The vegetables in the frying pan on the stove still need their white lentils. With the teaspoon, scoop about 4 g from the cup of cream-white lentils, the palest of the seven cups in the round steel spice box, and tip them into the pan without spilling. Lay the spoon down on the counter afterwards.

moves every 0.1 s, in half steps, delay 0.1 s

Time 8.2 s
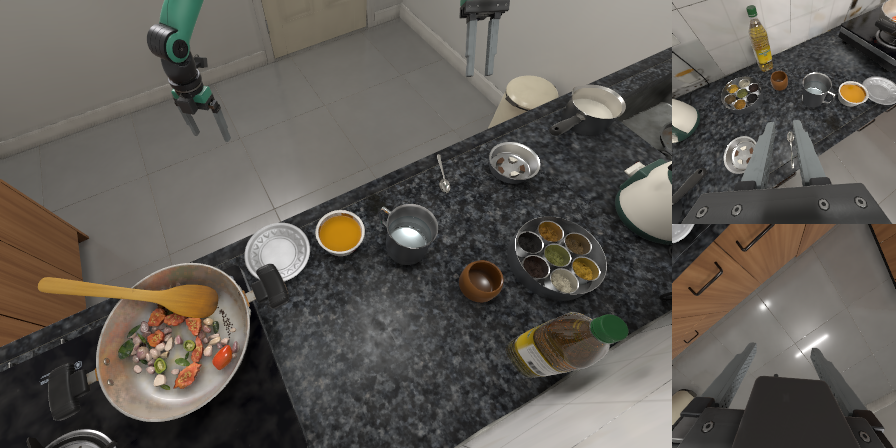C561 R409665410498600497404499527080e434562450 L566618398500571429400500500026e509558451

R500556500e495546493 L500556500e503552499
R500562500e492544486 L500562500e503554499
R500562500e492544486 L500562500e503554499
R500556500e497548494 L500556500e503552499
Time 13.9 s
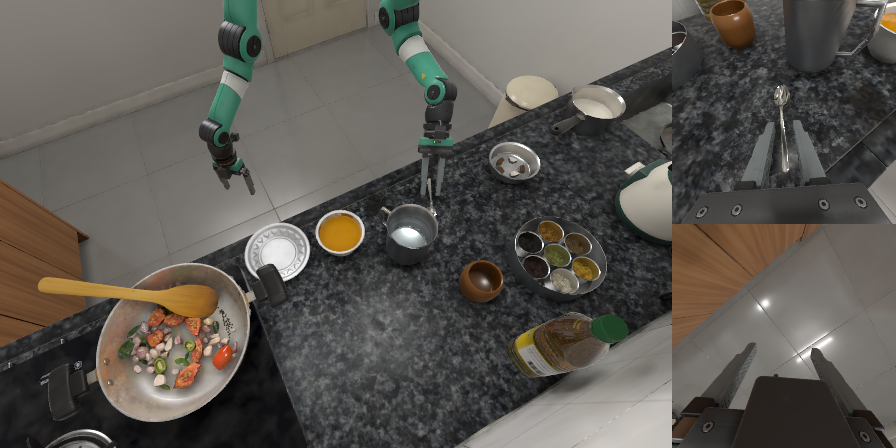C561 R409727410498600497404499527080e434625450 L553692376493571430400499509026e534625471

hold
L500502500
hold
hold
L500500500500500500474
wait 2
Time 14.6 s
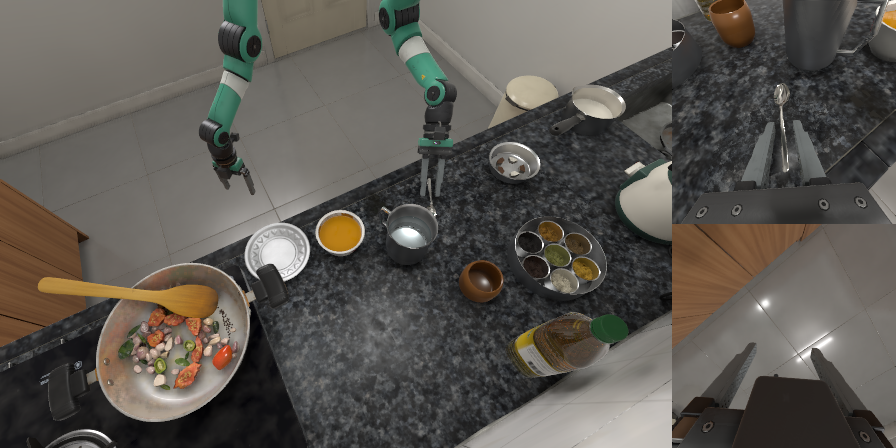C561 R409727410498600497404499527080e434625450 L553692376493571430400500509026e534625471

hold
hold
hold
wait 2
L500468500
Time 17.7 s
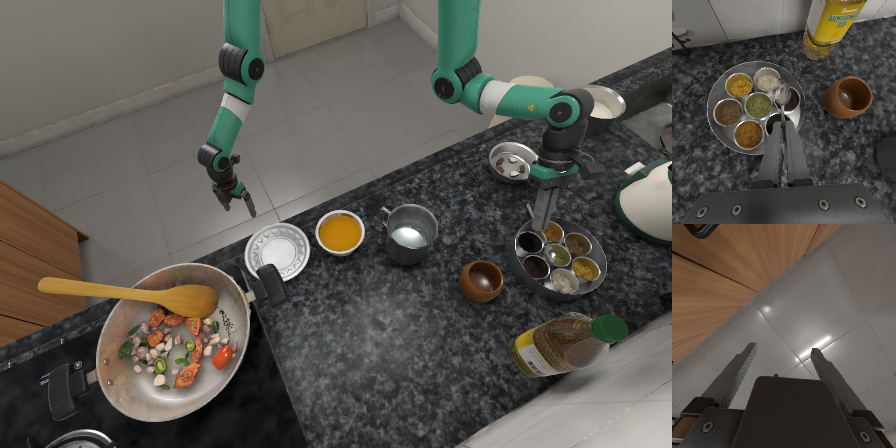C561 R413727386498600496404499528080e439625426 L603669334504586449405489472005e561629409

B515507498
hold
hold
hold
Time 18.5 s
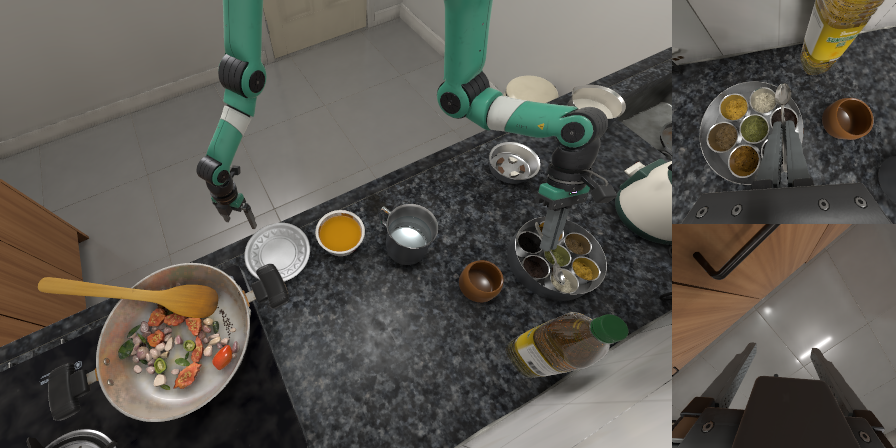C561 R413727379498600497404499529080e440625418 L603669325504586449404488473005e562629400

L505500498527478533500
L511498497535468544500
L514498496537466545500
L514500496538464544500
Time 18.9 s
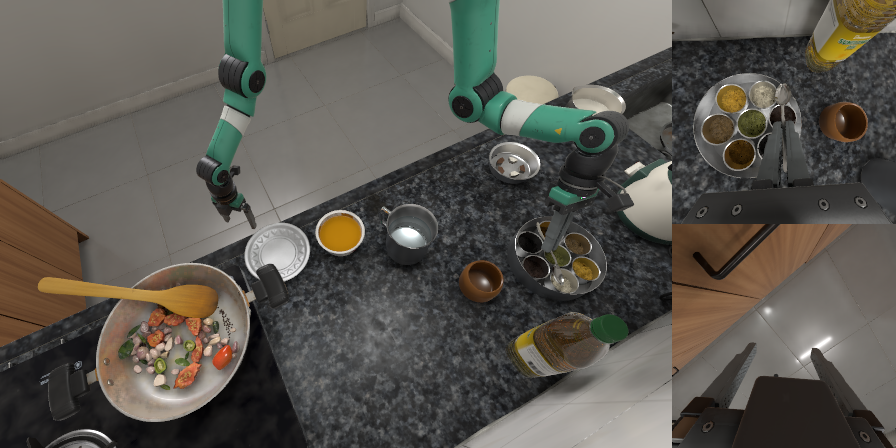C561 R414727379498600496404499529080e440625418 L604669325495591459410478461005e568626393

L517502494538464539500
L519502490539464537500
L520504488538464535500
L516506488534472530500
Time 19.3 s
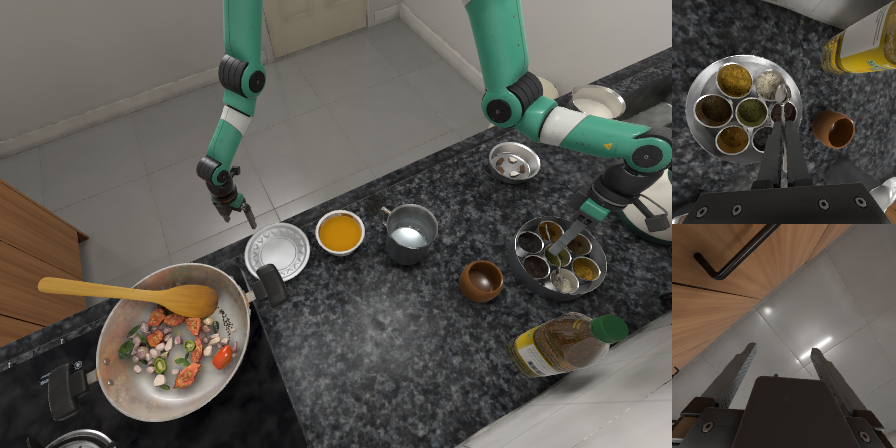C561 R414727379498600496404499529080e440625418 L607670324478595478428469437005e580617380

L509508487529478523500
L505512487524486518500
L500514491517488514500
L500520496
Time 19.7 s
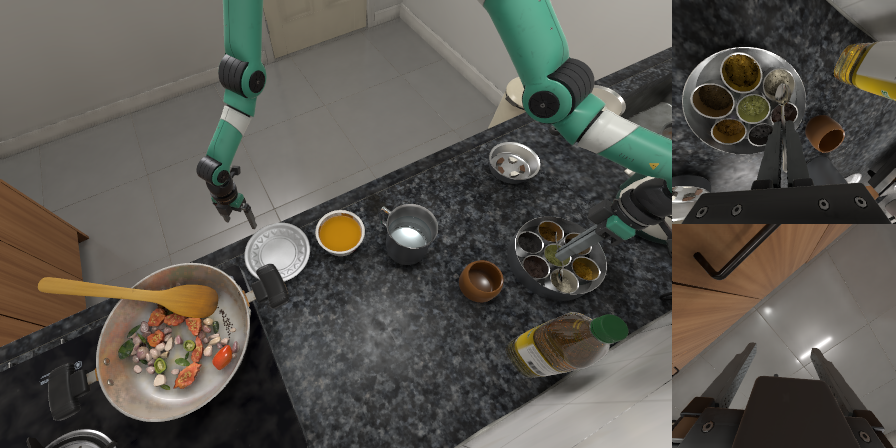C561 R414727379498600496404499529080e440625418 L609671321465593492444472422005e591603369

L504526502500500500500
L511524501491510495500
L519516499486516492500
L520510497483516489500
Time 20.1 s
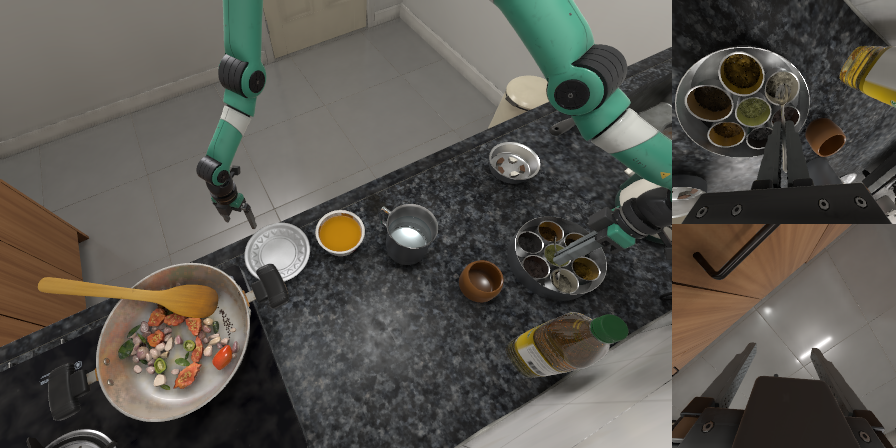C561 R413727379498600497404499529080e440625418 L610675321463592493445472421005e595596365

L515508497484514487500
L513508498484514487500
L511510501483516486500
L508514507478518481500
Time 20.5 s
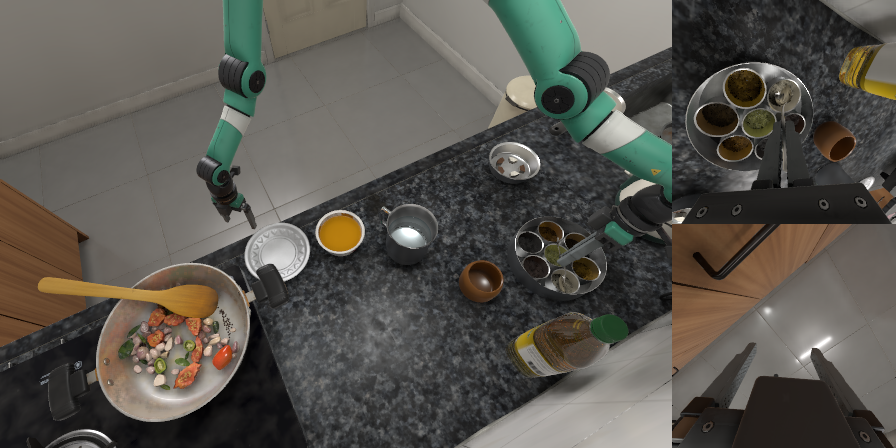C561 R413727379498600497404499529080e440625418 L613676320468594488436469429005e593602369

L502516513476522478500
L498520515472524476500
L501516514475528475500
L509512512477538476500
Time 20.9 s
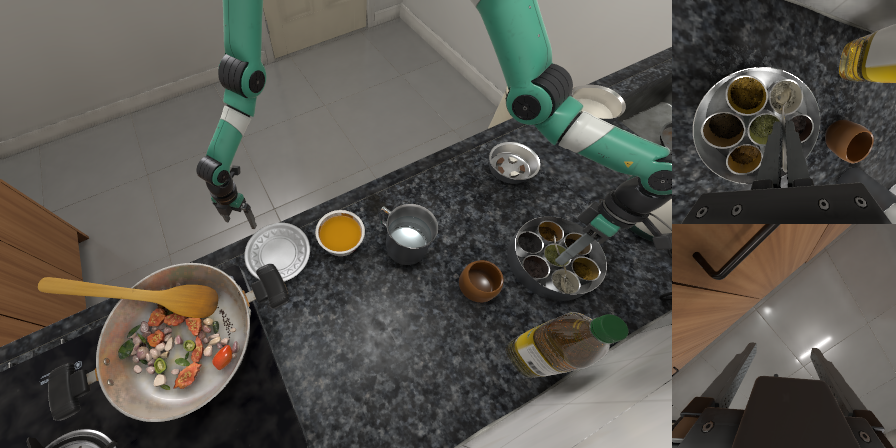C561 R413727379498600497404499529080e440625418 L614679322478595478424469442005e586613377

L512508511481542476500
L511508509481540471500
L507508508479530468500
L502510508475526466500
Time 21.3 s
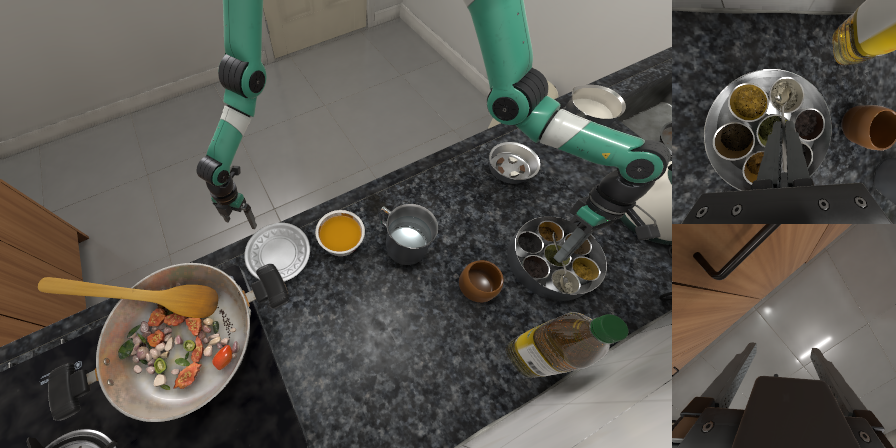C561 R414727378498600497404499529080e440625418 L616681324486594470409476465005e581618384

L502508508475524466500
L504504505479520468500
L503500504482518470500
L502500501484516471500
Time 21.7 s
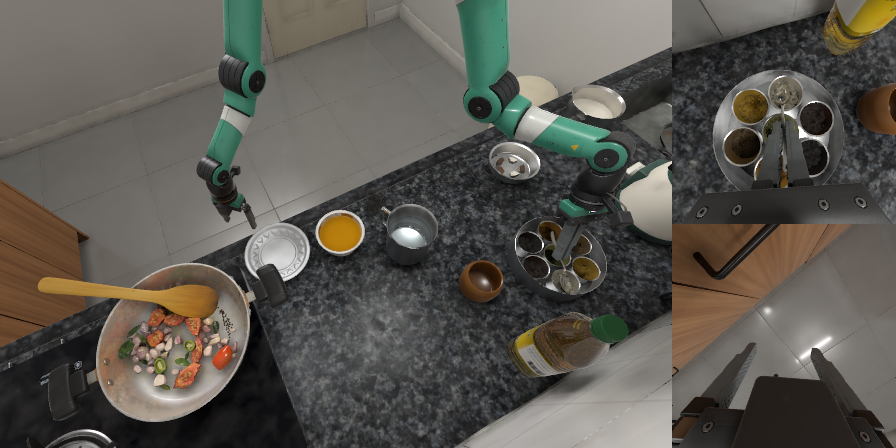C561 R414727379498600497404499529080e440625418 L616682325500591458402492482005e572625392

L501496503481514469500
L496490503473504462500
L493482505466500463500
L495480504465504472500
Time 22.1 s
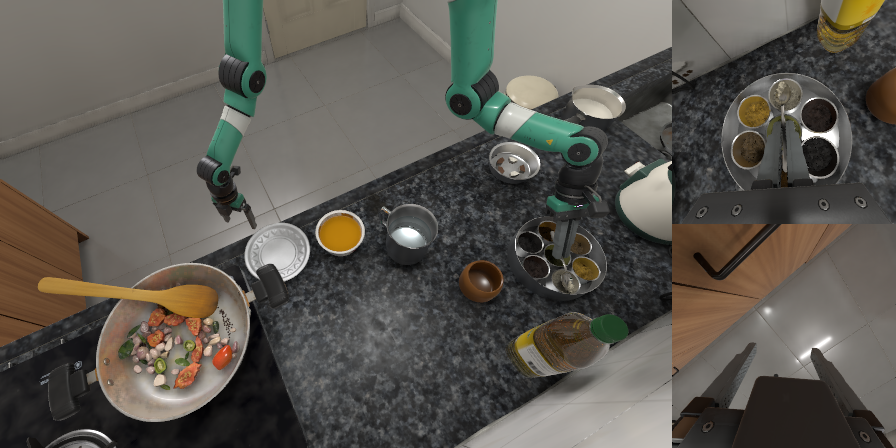C561 R414727378498600497404499529080e440625418 L616681326513584447401509490005e564628399

L503478504468512484500
L512480500470516492500
L510484499474516497500
L507490499482510499500
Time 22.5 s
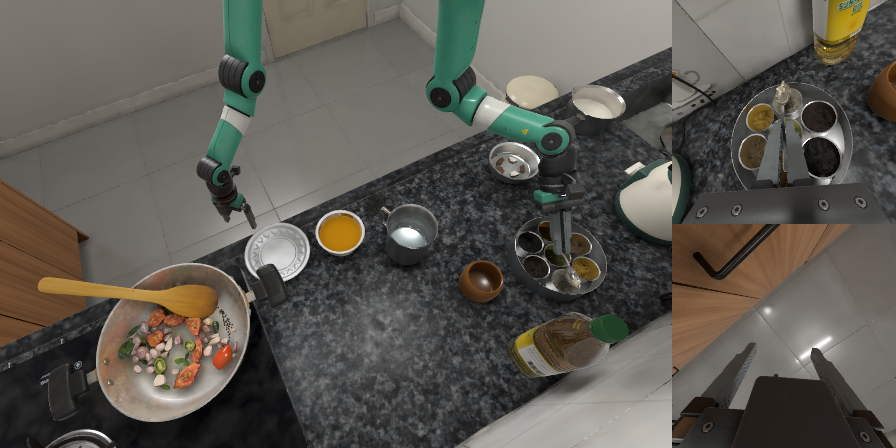C561 R414727379498600497404499529080e440625418 L616678326520569431402520492005e557630407

L503494499
hold
hold
hold
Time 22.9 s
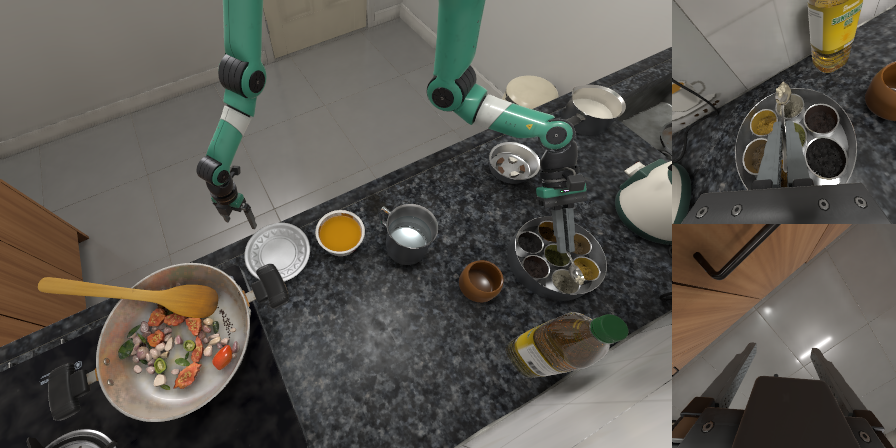C561 R414727379498600497404499529080e440625418 L617676326517564425402520494005e557630407

hold
hold
L497500501
hold
hold
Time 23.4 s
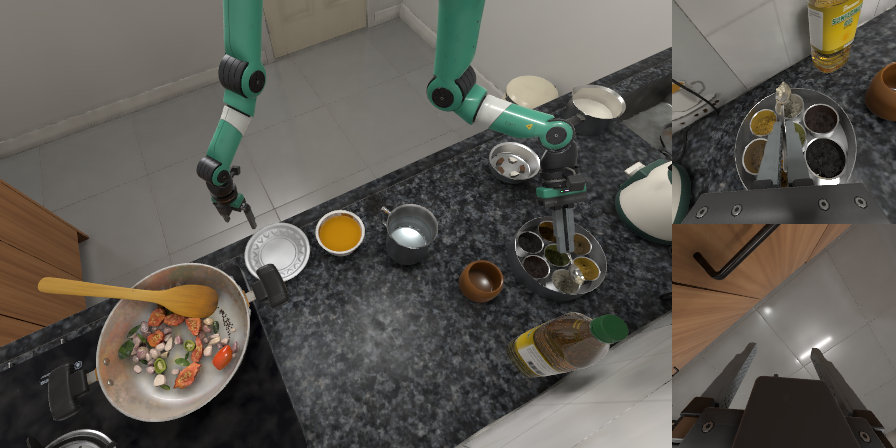C561 R414727379498600497404499529080e440625418 L617676326517564425402520494005e557630407

L500500500
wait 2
L492494498500502500500
L480486496500506500500
L461476492500510500500
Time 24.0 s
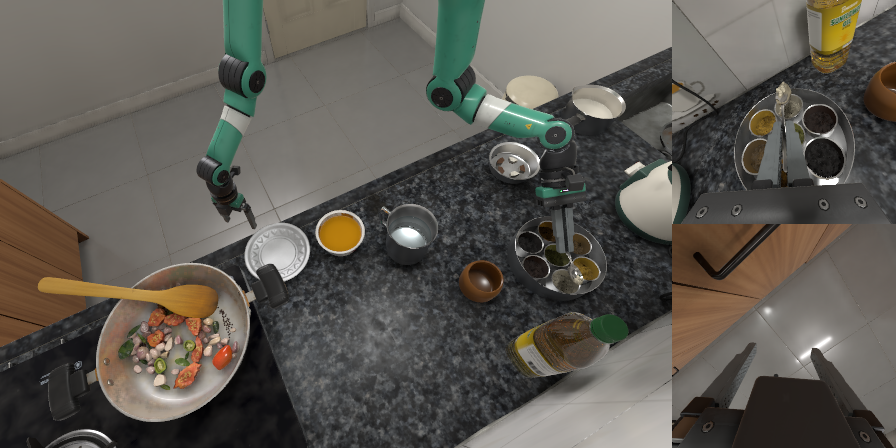C561 R414727379498600497404499529080e440625418 L616676326517564425402520495005e557630407

L445466488500514500500
L422454484500518500500
L404444479498524499500
L386436476498528499500
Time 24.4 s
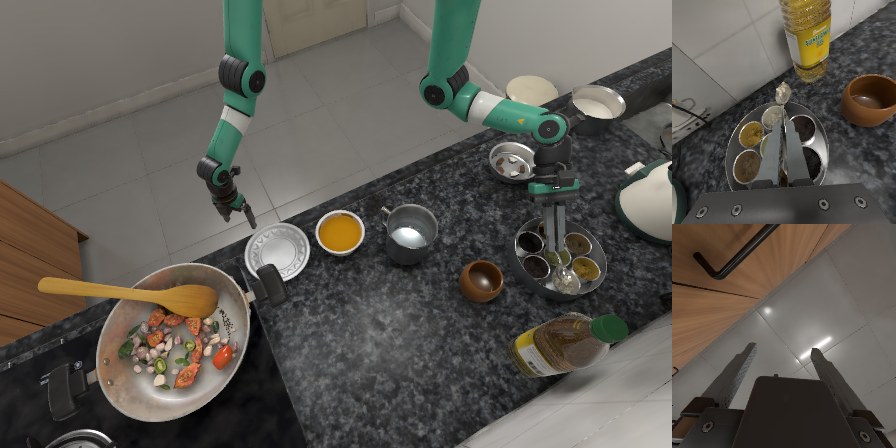C561 R414727379498600497404499529080e440625418 L606669324511564424402520503005e553630409

L372432471497532501500
L363430467499534502500
L359432466499536502500
L357436465499538502500
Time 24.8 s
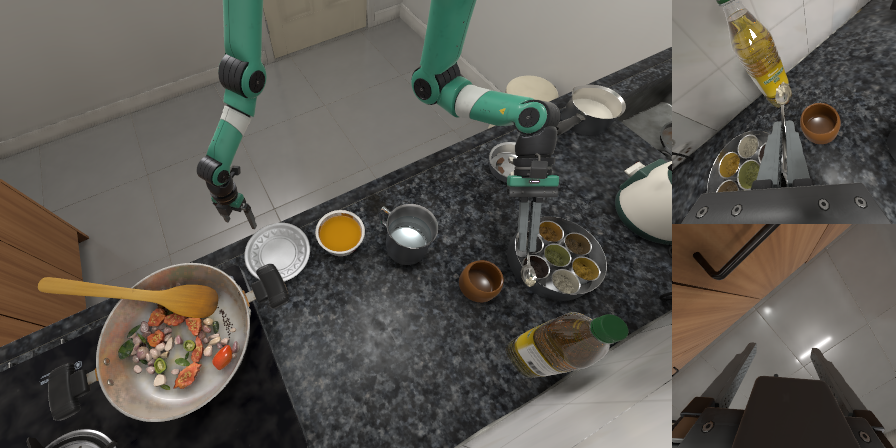C561 R414727379498600497404499529080e440625418 L584658319498564423404521520005e549630413

L356440464497538501500
L354444463497538501500
L352448462499536502500
L352452462499536502500
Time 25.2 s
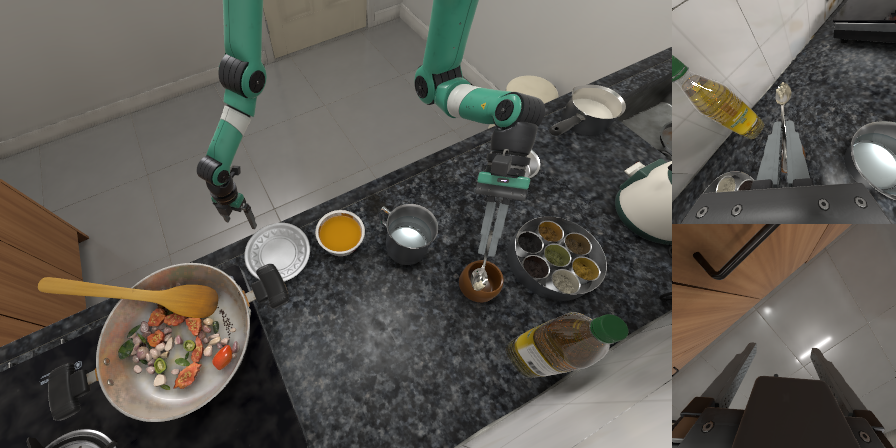C561 R414727379498600497404499529080e440625418 L559648313482563425411522540005e551630412

L350454461499536502500
L349458460499538502500
L349462460500538500500
L350466458500538500500
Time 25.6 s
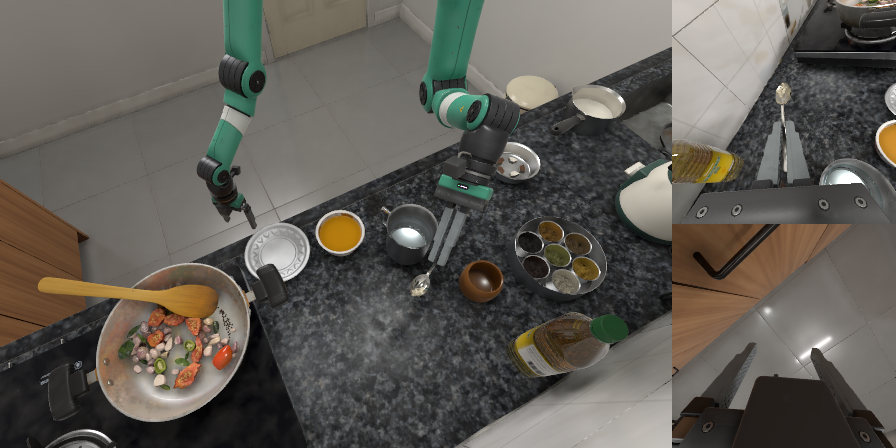C561 R414727379498600497404499529080e440625418 L533640306466563431421522558005e552630403

L350472458500536500500
L348476457499536502500
L348478457499536502500
L348480457497536501500
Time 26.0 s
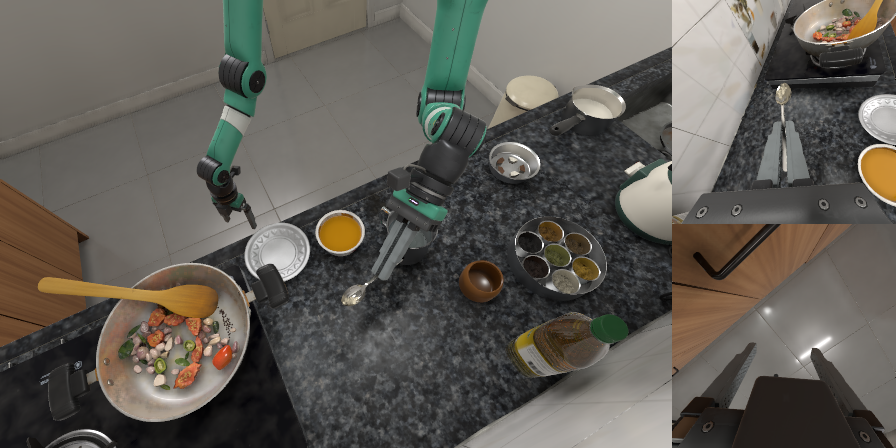C561 R414727379498600497404499529080e440625418 L507636299453564439436522573005e548627389

L349482455497536501500
L348488457499536502500
L352490457500534500500
L364492461500532500500
